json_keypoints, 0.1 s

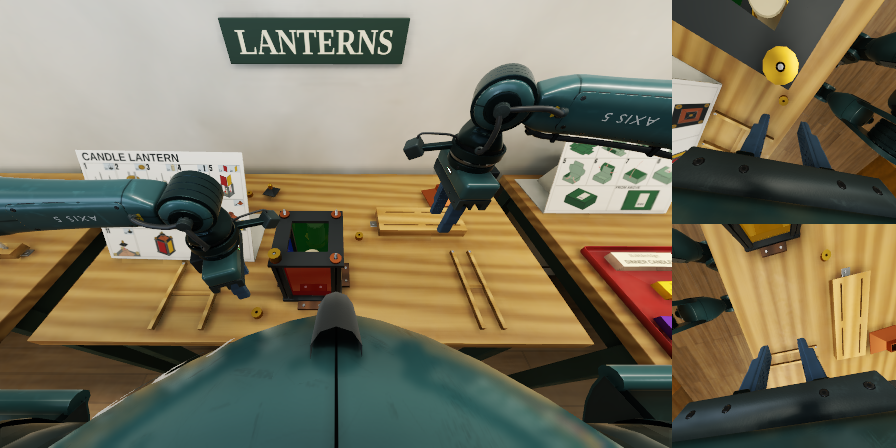R 399 -199 251, 0 0 -100, 100 0 0, 38. L 312 182 161, -1 1 -100, -95 -31 1, 40. Base. Head 0 49. Camera 108 0 562, 66 0 -75, 0 -100 0
{"right": {"points": [399.2, -199.1, 371.3, 370.5, -199.0, 251.3, 428.2, -199.1, 251.4]}, "left": {"points": [313.3, 180.7, 281.0, 283.4, 172.9, 161.2, 340.7, 191.4, 160.8]}, "base": [0.0, 0.0, 0.000], "head": [0.001, 0.848]}

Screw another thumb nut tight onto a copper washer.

{"right": {"points": [399.2, -199.0, 371.2, 370.5, -198.9, 251.2, 428.1, -199.0, 251.2]}, "left": {"points": [310.7, 184.9, 252.8, 285.8, 167.5, 132.8, 333.4, 204.5, 132.7]}, "base": [0.2, 0.2, 0.000]}
